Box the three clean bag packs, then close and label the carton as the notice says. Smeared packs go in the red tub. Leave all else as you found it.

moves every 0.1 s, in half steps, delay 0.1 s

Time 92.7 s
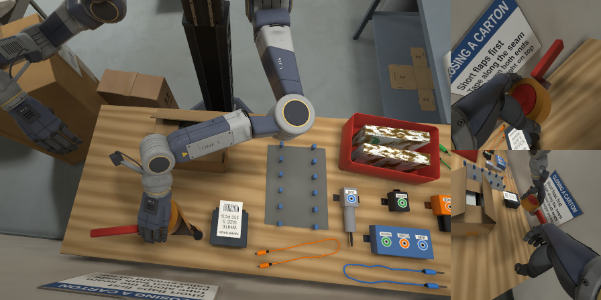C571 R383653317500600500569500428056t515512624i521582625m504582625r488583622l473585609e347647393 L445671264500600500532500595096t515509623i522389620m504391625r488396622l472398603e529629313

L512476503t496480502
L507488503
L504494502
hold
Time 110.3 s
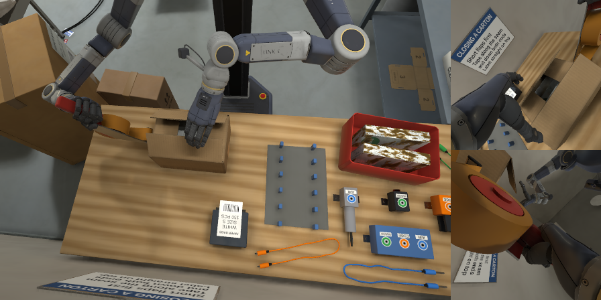C571 R388666325532484406588469535000t523560609i521541578m506533575r492528573l482528575e392670423 L473669330500600500552500586096t516523617i521383618m504383619r487383615l473389597e566630359

hold
hold
R502496503501502502500 L503518500t500494503i500507504m500507504r500506504l499511508
R501496504500504503500 L503538500500502500500t500489506i500512507m500512506r500511507l500515509
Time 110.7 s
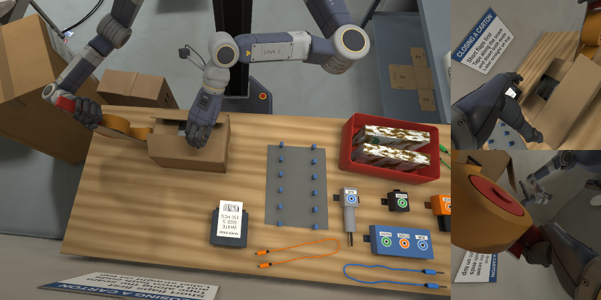C571 R388666325532484406588469535000t523560609i521541578m506533575r492528573l482528575e392670423 L473670329500600500552500586096t515523617i521384618m504383619r487383615l473389598e566630359

R502496503500504503500 L504546502t500489505i500512506m500512505r500511506l500513507
L502544503t500492504i500513504m500511503r500512503l500504502e502520506
L502542503t500489502i500511502m500510501r500512500l499500500e502518506
L502542503i500502500m500506500r500510500e502520506
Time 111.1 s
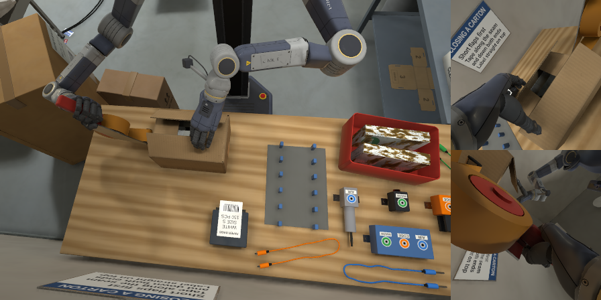C571 R388666326530484406590471533000t523560609i521541578m506533575r492528573l482528575e393671425 L473680329500600500553500585096t515511623i521399625m504398625r488398622l473406607e566635360

L502542503t500494501i500499500m500505500r500505500
R506496501 L504542502t500501501i500502500m499500500r500504500l500499500
R523496498 L504536502t500495502i500507501m500502500r500501500l500498499
R542496497 L505532504t501493502i500507501
